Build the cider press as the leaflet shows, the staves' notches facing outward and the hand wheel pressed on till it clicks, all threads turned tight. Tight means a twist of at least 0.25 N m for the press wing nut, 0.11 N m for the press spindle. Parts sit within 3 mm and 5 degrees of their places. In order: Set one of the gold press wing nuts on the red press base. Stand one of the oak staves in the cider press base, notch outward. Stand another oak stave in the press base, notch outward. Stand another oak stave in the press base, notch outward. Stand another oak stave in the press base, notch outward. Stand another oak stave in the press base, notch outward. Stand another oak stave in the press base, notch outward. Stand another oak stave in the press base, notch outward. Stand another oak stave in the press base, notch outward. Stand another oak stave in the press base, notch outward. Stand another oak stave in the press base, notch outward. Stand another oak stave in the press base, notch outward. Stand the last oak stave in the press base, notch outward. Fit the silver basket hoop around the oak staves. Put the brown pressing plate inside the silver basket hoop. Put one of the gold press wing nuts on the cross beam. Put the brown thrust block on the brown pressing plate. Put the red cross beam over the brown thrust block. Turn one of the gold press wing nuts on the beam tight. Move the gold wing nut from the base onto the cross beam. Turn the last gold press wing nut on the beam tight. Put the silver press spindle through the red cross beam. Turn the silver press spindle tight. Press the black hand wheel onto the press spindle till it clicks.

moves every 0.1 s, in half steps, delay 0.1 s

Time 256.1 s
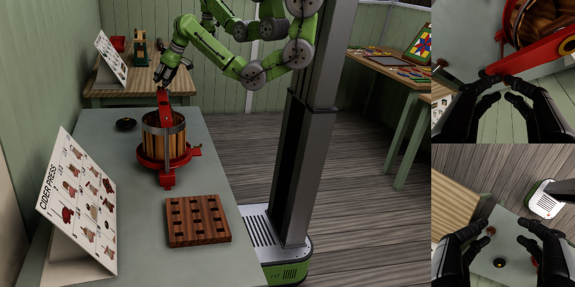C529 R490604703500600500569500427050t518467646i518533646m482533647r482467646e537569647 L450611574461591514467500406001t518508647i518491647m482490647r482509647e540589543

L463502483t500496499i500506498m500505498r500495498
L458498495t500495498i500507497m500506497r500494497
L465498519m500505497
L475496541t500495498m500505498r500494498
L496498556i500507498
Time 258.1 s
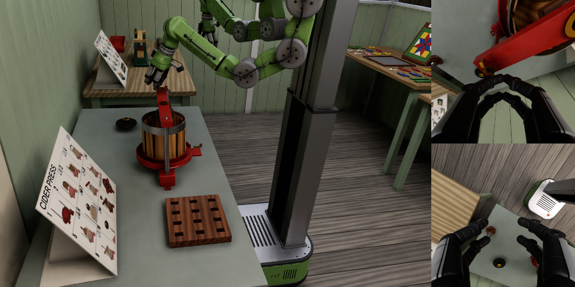C529 R490604703500600500569500427050t518467646i518533646m482533647r482467646e536569647 L439612575461591514466500406000t518507647i518496646m482493646r482506647e531586546

L532504555i500502499
L545502539m500504498
L552498510t500496498
L552498488t500494497i500506497m500507497r500493497
L537500461t501490495i500511494m500512494r500488494
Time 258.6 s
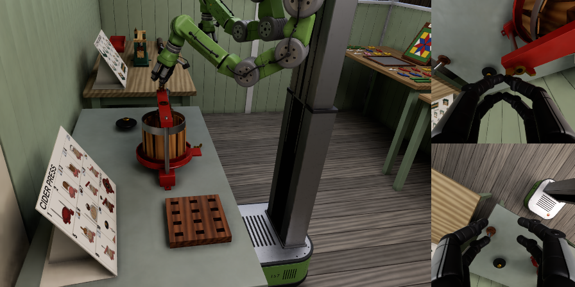C529 R490605703500600500569500427050t518467646i518533646m482533647r482467646e537569647 L446613585460591514467500406000t518507647i518495647m482493646r482506647e536588548

L518502443t501490495i500514493m500514493r500486493
L494502436t501491496m500514494
L472502441t500491497
L457500459
L453498481t500491496m500513494
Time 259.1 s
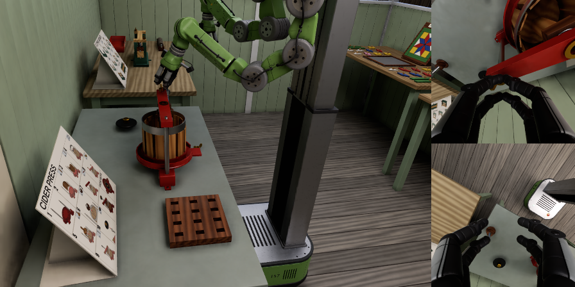C529 R491604703500600500569500427050t518467646i518533646m482533647r482467646e536569647 L449613573461591515467501406000t518505646i518494646m482494646r482505646e539590543

L458498509t500493497i500512496m500510496r500490496
L469498533t500490496i500515494m500513494r500487494
L488498550
L506498560i500515493m500514494r500486493
L528504557
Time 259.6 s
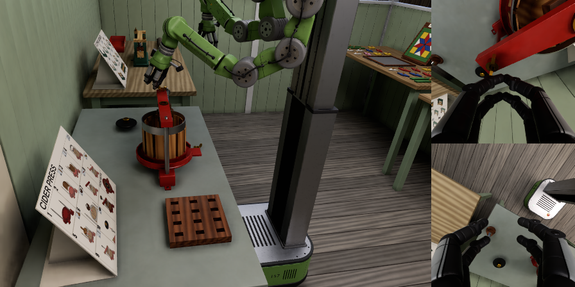C529 R490604703500600500569500427050t518467646i518533646m482533647r482467646e536569647 L440612576461591514466500406000t518506647i518496647m482494646r482505646e532586546

L543504545
L553500516t500490495i500513493m500512494r500487494
L552496492t501492496i500509495m500509496r500491496
L541500465t501490496i500513494m500512495r500488495
L522502447t501489495i500515492m500514493r500486493
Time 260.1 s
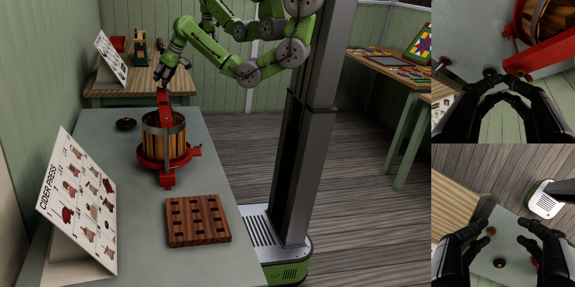C529 R490605703500600500569500427050t518467646i518533646m482533647r482467646e537569647 L448613585460591514466500406000t518505647i518494647m482494646r482506646e538589547

L498502438
L476502439t500492496i500514494m500511495r500488495
L459500455t500492496i500515493m500512494r500487494
L453498475t500495497i500511495m500508496r500491496
L458498505t500498498i500506497m500504498r500495498
